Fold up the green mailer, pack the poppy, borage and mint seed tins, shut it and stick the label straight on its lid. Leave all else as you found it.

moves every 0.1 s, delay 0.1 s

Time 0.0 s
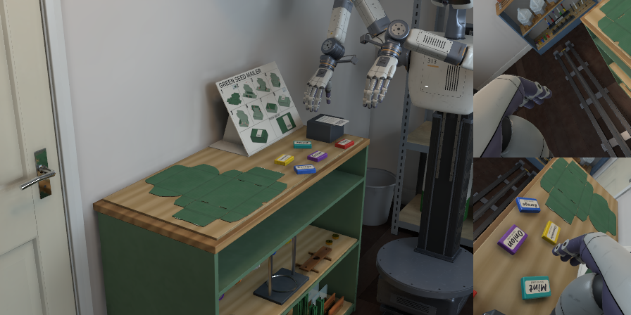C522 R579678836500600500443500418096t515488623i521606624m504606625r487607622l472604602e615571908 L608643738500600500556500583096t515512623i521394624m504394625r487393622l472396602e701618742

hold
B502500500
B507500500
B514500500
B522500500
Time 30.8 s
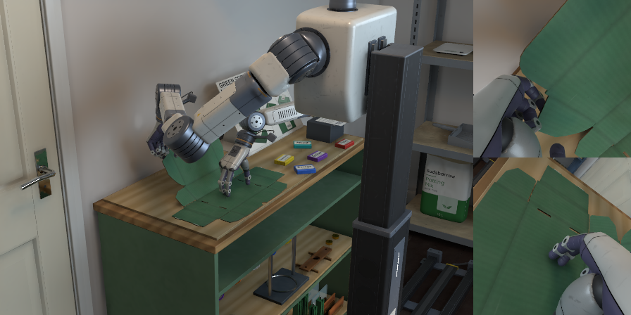C522 R499715725506600504430507429085t515496624i524597625m506596625r490540566l478539559e584651774 L449685715530591471565458437026t516481606i516424608m506456574r490459566l479461560e466639634

L540490470503500503500
L526498479503500502500i501503499
Rm499517500 L510502491
Li500502499
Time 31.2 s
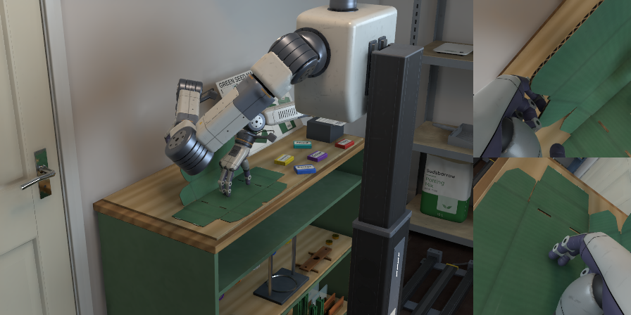C522 R499715725506600504430507429086t515496624i524597625m506596625r490540566l478539559e584651774 L462680705526593475567464435026t516481606i516425607m506456574r490459566l479461560e469642621

hold
hold
L481509511500501500500i500501500
L465518522
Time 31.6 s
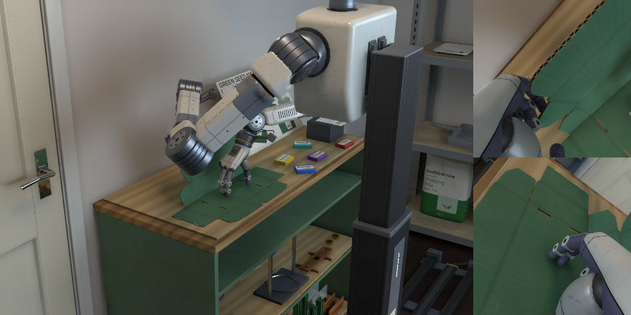C522 R499715725506600504430507429086t515496624i524597625m506596625r490540566l478539559e584651773 L460681707526593474567463435025t516481606i517426607m506456574r490459566l479461560e469642622

L457528528i500500501
L460534527i500499501m500500501
L468536521500500499500
R501510500 L478532514i500499500m500501502
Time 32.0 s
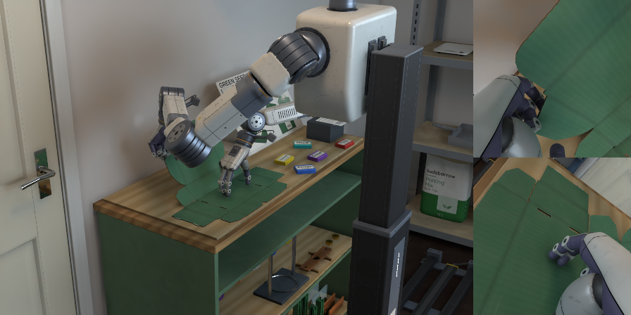C522 R499715725506600504430507429085t515496624i524597625m507596624r490540566l478539559e584651773 L444691717526593474567463435025t516481606i517426608m506456573r490459566l479461560e468641633

R501501500 L489523507
R501490501502501495500 Lm499501503
R504485506501505496500m499513500
R508483514500511499500m500494501
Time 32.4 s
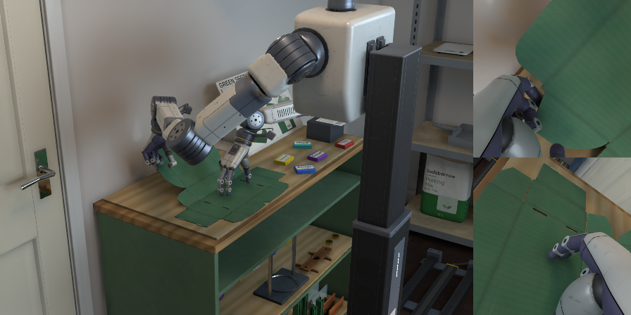C522 R499711726510599504429510430094t515496624i524597625m505613625r490540566l478539559e584650775 L441697719527593474566462435025t516481606i516425607m506457575r490459566l479461560e469642636

R515490519498516500500m501487501 Lm500500499
R517495522497518501500m501486500
R516500524497519501500
R515501524497519501500
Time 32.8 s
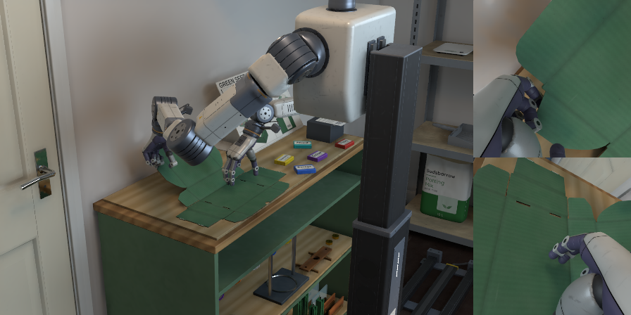C522 R505709735509600499414507449086t515496624i524597625m506598625r490540566l478539559e596648778 L442697719527593474566463435025t516481606i516425607m506457575r490459566l479461560e469641636

R515501523497519501500
R516500523498519501500
R516500523498519502500
R516501523497519502500
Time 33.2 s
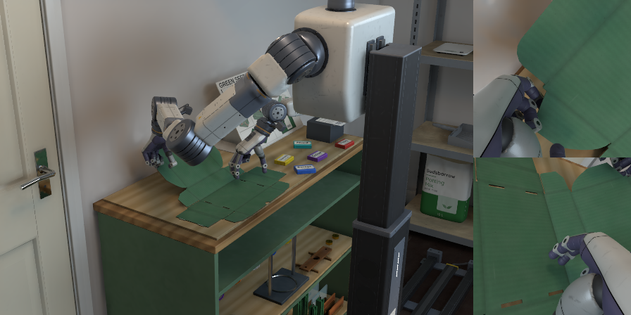C522 R510709743507600494405505470086t515496624i524597625m506598625r490540566l478539559e606647778 L442697719527593474566463435025t516481606i516425607m506457574r490459566l479461560e469641636

R516502523497519501500
R516501523497519501500
R515500523497519501500
R516501523498518502500
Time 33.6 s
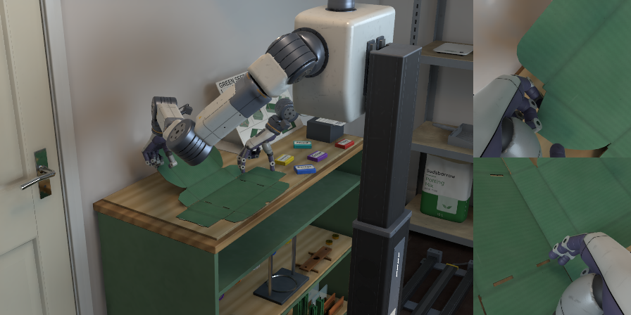C522 R517709752502599488400502497086t515496624i524597625m506598625r490540566l478539559e617644777 L442697719527593474566463435025t516481606i516425607m506457574r490459566l479461560e469641636

R516501523498518502500
R516502522497519501500
R513509519497516501500
R511516515499513501500
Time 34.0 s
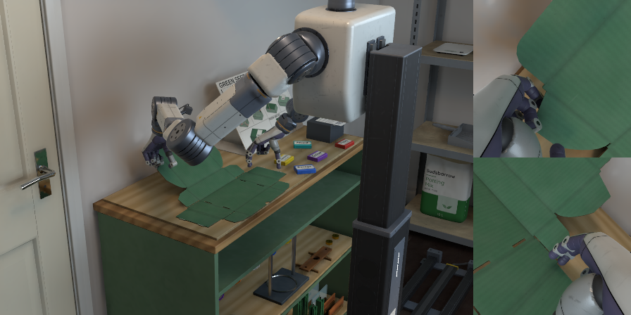C522 R523710762496599484403500525086t515496624i524597625m506598625r490540566l478539559e629642773 L442697719527593474566463435025t516481606i516425607m506457574r490459566l479461560e469641636

R506518509500507500500
R502516503500503500500
R499513501
R500511500
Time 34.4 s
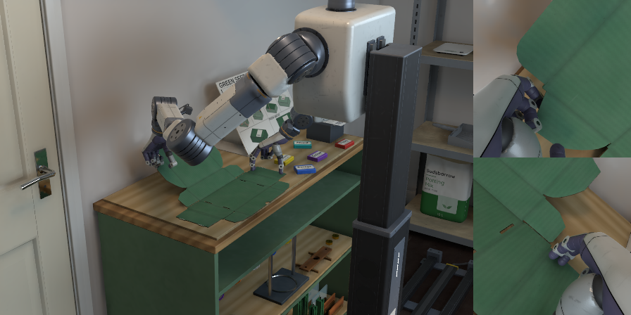C522 R525715764494598484405499531086t515496624i524597625m506597625r490540566l478539559e630644770 L442697719527593474566463435025t516481606i516425607m506457574r490459566l479461560e469641636

R502510499
R502510499
Rm500502501
Rt500501500m500503502
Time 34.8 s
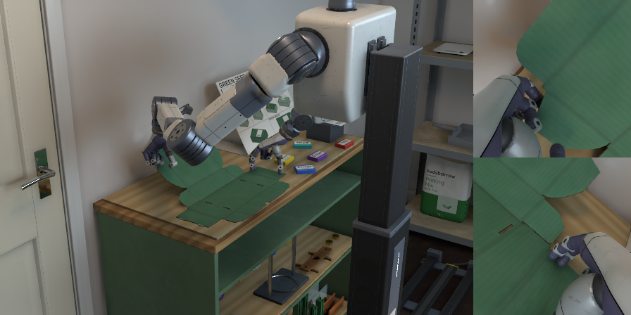C522 R524716764493599485405498531086t515495624i524597625m507595624r490540566l478539559e630645769 L442697719527593474566463435025t516481606i516425607m506457574r490459566l479461560e469641636

hold
Rm499504502
Rm499505502
Rt499502500 L500499502
hold
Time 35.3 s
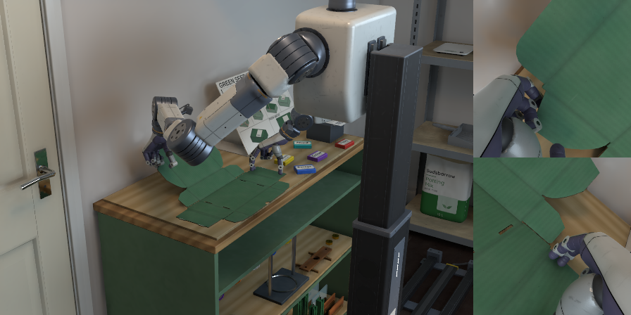C522 R524715764492599485405497531086t515496624i524597625m507595625r490540566l478539559e630645769 L442697719527593474566463435025t516481606i516425607m506457574r490459566l479461560e469641636

Rm499506502
Rt499502501
L499501502
Rm499506501
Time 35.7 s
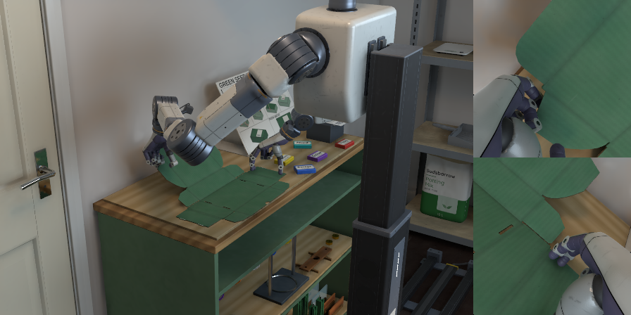C522 R524715764492599485405497531085t515496624i524597625m506596625r490540566l478539559e630645769 L442696719527593474566463435025t516481606i516425607m506457574r490459566l479461560e469641636

Rm499507501 L503498499499499500500
L512490493499498500500
Rm499508501 L522481486500498500500
L529475481e498500474
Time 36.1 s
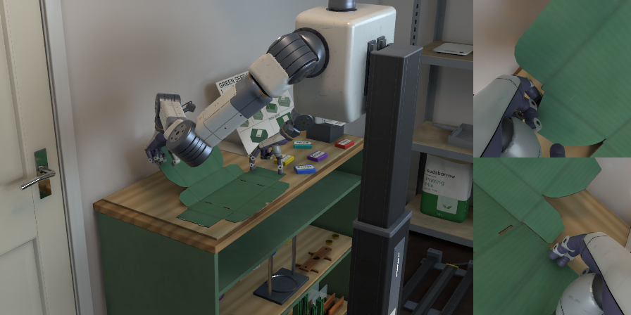C522 R524715764492599485405497531085t515496625i524597625m506595625r490540566l478539559e630645769 L447692716527593475568464437026t516481606i516424608m506457574r490459566l479461560e469642632

Rt500502500 L534475478500500500500m501500500e499499472
Rm500509501 L538478476502500502500i500502500
L541483474503500503500
L544489472504500504500
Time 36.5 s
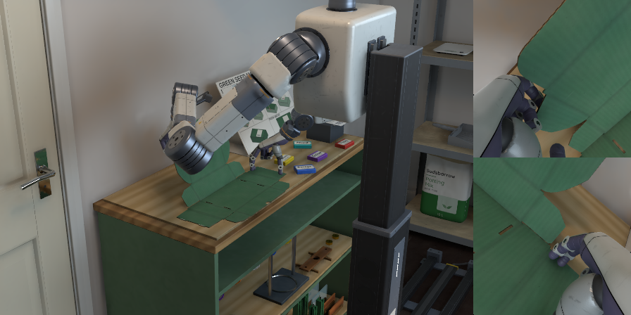C522 R524715764492599485405497531085t515496624i524597625m506596625r490540566l478539559e630645769 L461682707523595479570468436026t516481606i516424608m507457574r490459566l479461560e470642620

Rm499509500 L546495470504500505500i500502500m500499501
Rm499510500 L547503469505500505500
L546510471505500505500i500502500
Rt501501500 L543516473504500504500m499500500
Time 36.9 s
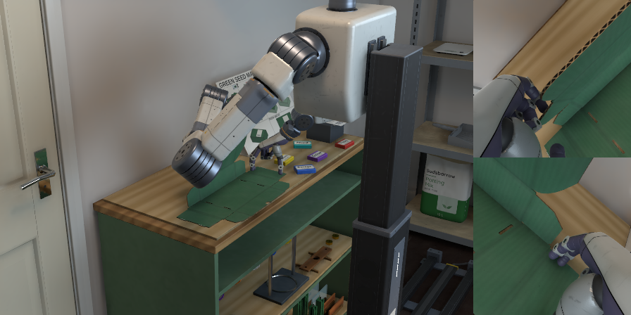C522 R525715764492599485405497531085t515497624i524597625m506596625r490540566l478539559e630645769 L480682695516598486572479434026t516481606i516424608m507456575r490459566l479461560e477645605

L537519477504501504500i500502500e519504470
L531522480504501504500e518502472
L525523484503500504500e518502477
L520522488502500503500
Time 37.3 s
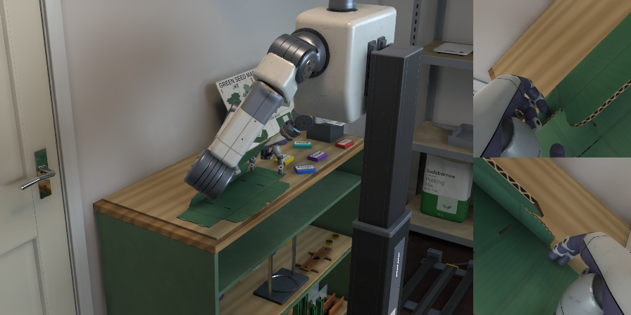C522 R525715764492599485405498531086t515497624i524597625m506598625r490540566l478539559e630645769 L492689687510599491573487432025t516481606i516425608m506456575r490459566l479461560e483647596

L513517492502500502500
L505509497
L501496499500499499500
L503481496498496498500
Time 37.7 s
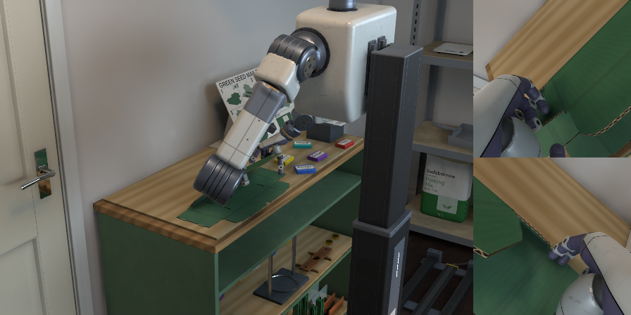C522 R525715764492599485405498531086t515497624i524597625m506598625r490540566l478539559e630645769 L497694684507600493573490432025t516481606i516426608m506456575r490459566l479461560e488647590

L506470492498494498500
Rm499508501 L505466490498493498500i500500499
Rt502500501 L505477494500496500500
Rm499507501 L509503506505503505500i500499500
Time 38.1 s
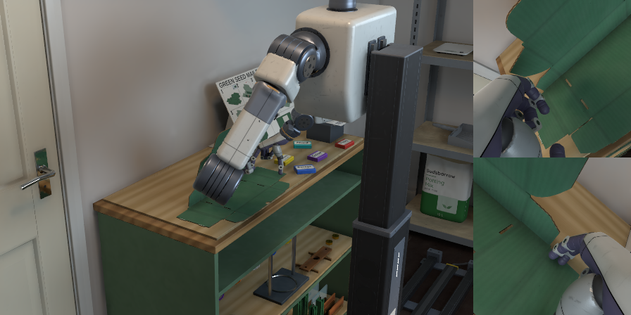C522 R525715764492599485405498531086t515497624i524597625m506598625r490540566l478539559e630645769 L499682680510599492578487439025t516481606i516426607m506456575r490459566l479461560e488647591

L516527515508510510500e512505494
L520538518510513512500e515506493
L518532516509512510500e513505494
L511519510506507505500e508502496
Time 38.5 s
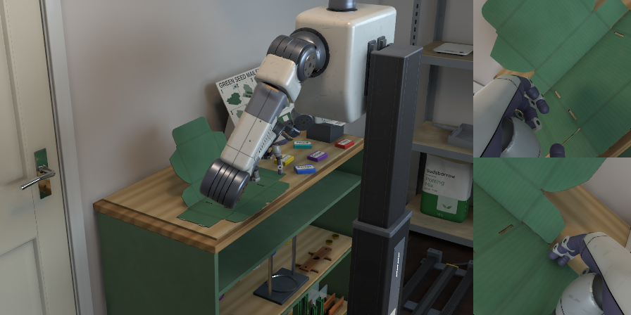C522 R524715764492599485405497531086t515497625i524597625m506597625r490540566l478539559e630645769 L505691685497600503570504429025t516481606i516425607m506456575r490459566l479461560e492649589

Rt501500499
hold
hold
R501499499 L501506504500499500500
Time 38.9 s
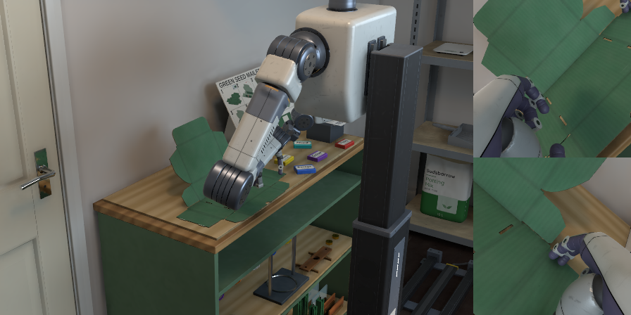C522 R525715764492599485405497531086t515496624i524597625m506598625r490540566l478539559e630645769 L507694687494600507567509426025t516481606i516425608m506456575r490459566l479461560e494650588

R501488499498499497500m499507500 L504510507
R496482495499494498500m500503499 L506513509500498501500
R493482490501488498500t499500500m501495499 L507512508500497501500
R491489483502484498500m501494499 L508512506500497500500
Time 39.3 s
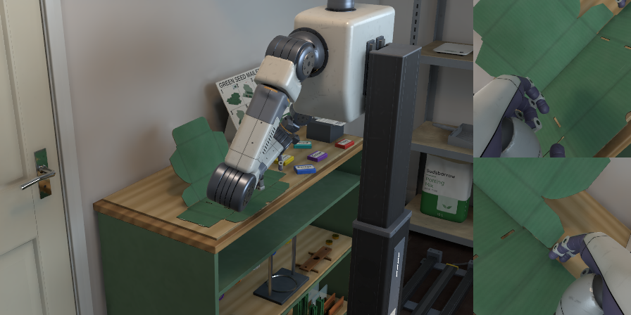C522 R524711763495599484404500526089t516497624i524597625m506604625r490540566l478539559e630643772 L508698690493600506569509428025t516481606i516425608m506456575r490459566l479461560e496652590

R489496482503482498500m500495500 L507512506501497500500
R488500481503481499500 L506513507501497500500
R487500481503480499500 L505514506500497501500
R488500481503480499500 L505513505500498501500
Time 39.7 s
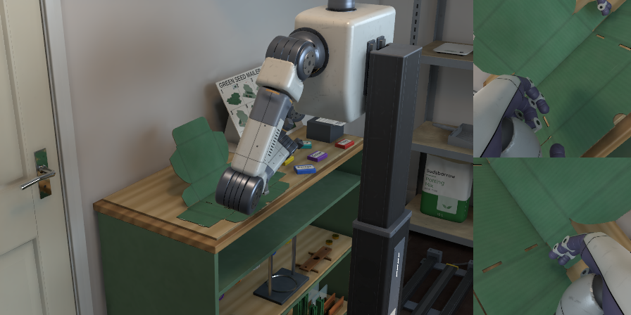C522 R519709755502599488400501498086t515497624i524597625m506598625r490540566l478539559e621642778 L511704692493600507572510431025t516481606i516425608m506456575r490459566l479461560e502657594

R488500481502480499500 L505512504501498500500
R488500480502480498500 L504511503
R488500481503481498500 L502510502
R488500480503481499500 L501509502
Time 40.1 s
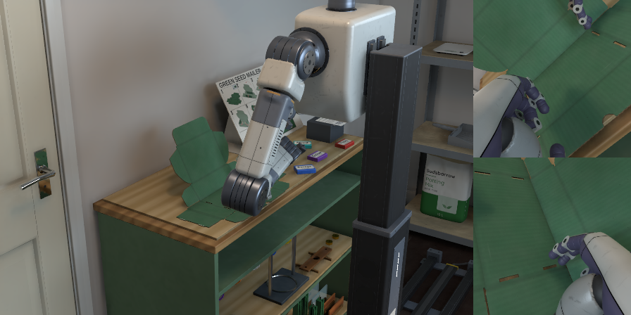C522 R515709747506600494404504471086t515497624i524597625m506598625r490540566l478539559e611643781 L513708694493599508573511433025t516481606i516425608m506456575r490459566l479461560e504658595

R489500481503481499500 L501509502
R489500481503481499500 L501509501e499501503
R489500481503480498500 L501510500e498501502
R489500481502481498500 L499510500
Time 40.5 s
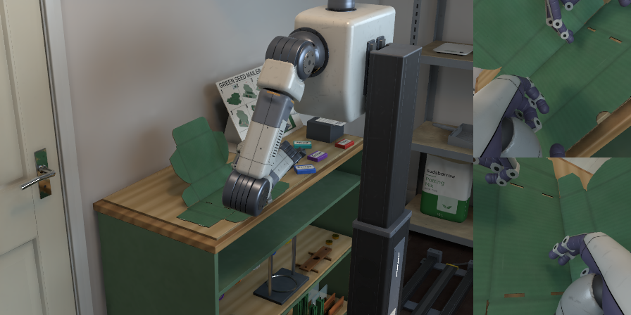C522 R511709740508600499414507449086t515497624i524597625m506598625r490540566l478539559e604644781 L513711694493599507573511433025t516481606i516425608m506456575r490459566l479461560e505659596

R488501482502481498500 L499510500
R490509483502483499500 L499509500
R492515486502487500500 L501509500
R496518491501492500500 L501506500
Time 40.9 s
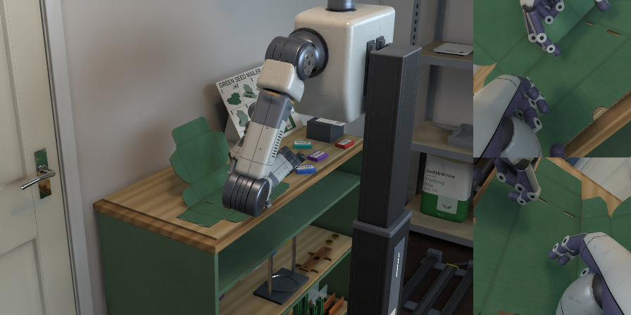C522 R507711734510599505430511430086t515497624i524597625m506598625r490540566l478539559e592645780 L513715694493599508573511433025t516481606i516425608m506456575r490459566l479461560e505659596

R498515497
R500512501
R502513502
R502513502501501498500
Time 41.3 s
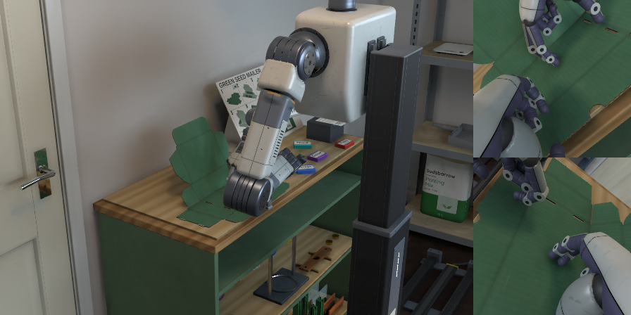C522 R505715732508600505433508426084t515497624i524597625m506595624r490540566l478539559e589647778 L514716694492599508573511433025t516481606i516425608m506456575r490459566l479461560e505659596

Rm500504502
hold
Ri499501501m500505503
Rm500506503
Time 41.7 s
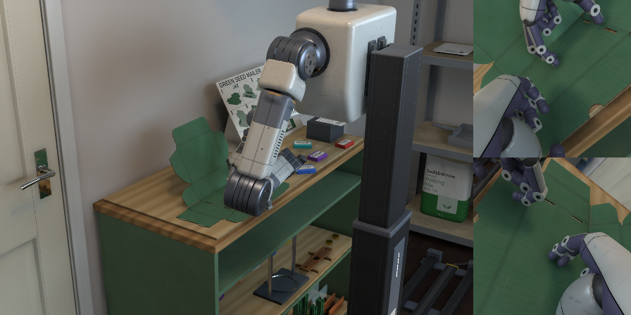C522 R505715732507600504433507426084t515497624i524596625m507594624r490540566l478539559e590647778 L514716694492599508573511433025t516481606i516425608m506456575r490459566l479461560e505659596

hold
Ri499502499m499508502 L498500500
L497500500
Ri499502499m499509502
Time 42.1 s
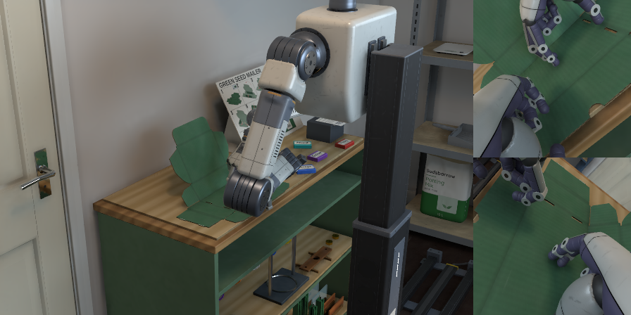C522 R505715731506600504433507426084t515497624i523597625m507594624r490540566l478539559e590647778 L514716694492599508573511433025t516481606i516425608m506456575r490459566l479461560e505659596

Ri500501500m499510503
Rm499511503
Ri501499500
Rm499513502
L498504500
Rm499514501 L497510500
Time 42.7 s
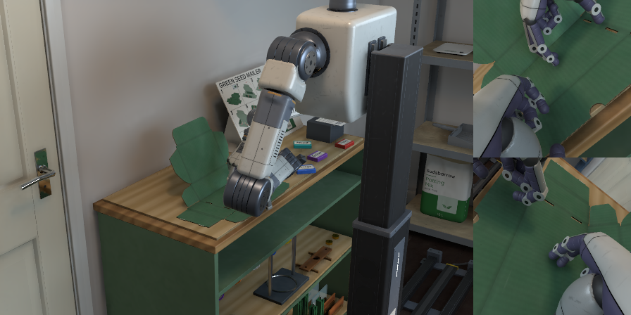C522 R505715732506600504433507426084t515497624i524597625m507594625r490540566l478539559e590647778 L514716694492599508573511433025t516481606i516425608m506456575r490459566l479461560e505659596

L496513500
Rm499515501 L496511501
Rm499516501 L495507502
L493503504
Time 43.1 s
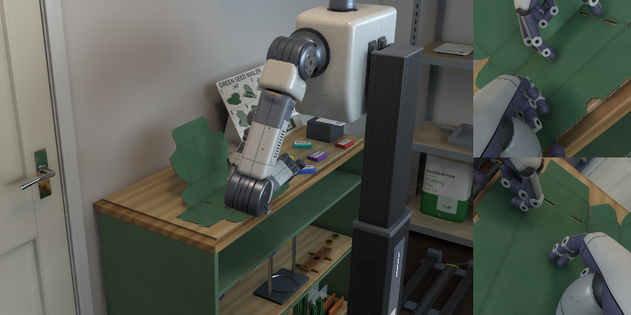C522 R505715732506600504433507426084t515497624i524597625m507594625r490540566l478539559e590647778 L513720694492599508573511433025t516481606i517426607m506456575r490459566l479461560e505659596

Rm498517500 L491502505
L491502505499500500500i500498501
Rm498517500 L493500504
Rm499517500 L494497503i499497501
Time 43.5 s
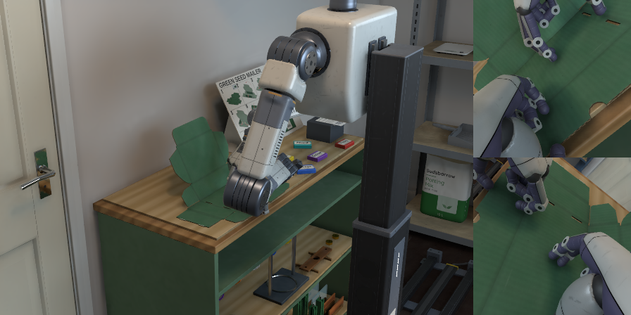C522 R506715732506600504433507426085t515497624i524597625m506595625r490540566l478539559e590647778 L511720695492599507573510433026t517482606i517426607m506456575r490459566l479461560e505659597

Rm499518500 L494493503501500501500
L493489503502500502500e495497499
L492486503503500503500i500501500
Rm499518499 L490483505504500504500t499498499
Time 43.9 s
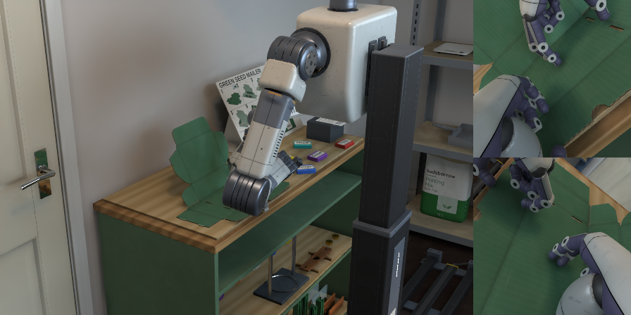C522 R506715732506600504433507426085t515497624i524597625m506596625r490540566l478539559e590647778 L510718695490599509573513433028t517483607i516424608m506456575r490459566l479461560e504659597

Rm499518499 L488481507
Rm499519499 L484479510t498496498
L479480514
L473484517t498495497
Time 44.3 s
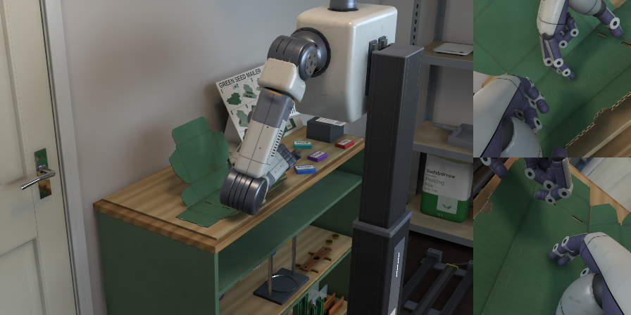C522 R506715732506600504432507427086t515497624i524597625m506597625r490540566l478539559e590647778 L507709698488599511572517433029t516484608i516425608m506456575r490459566l479461560e501658597

Rm500518499 L469490519t499494497e483498513
Rm501515499 L466498520e484498514
Rm501512500 L469506519t500496498e487499513
Rm501508501 L475509515t500498499e492500511
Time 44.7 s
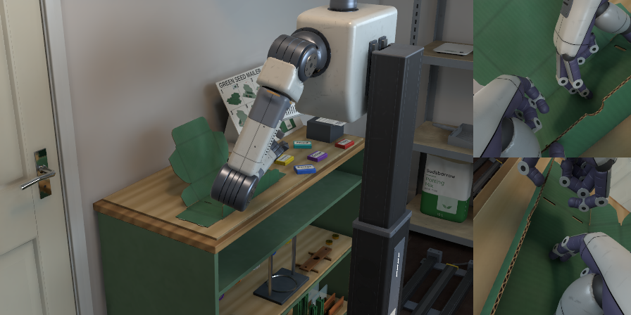C522 R505715732506600504432507427090t515497624i524597625m506605624r490540566l478539559e590647778 L497707704488599511572517433024t516480605i516425608m506456575r490459566l479461560e497657601

Rm500505501 L482510511e494500508
Rm500501502 L485510508t499500500e496500507
Rm500497502 L489509506t499501501
Rm500495503 L492506504
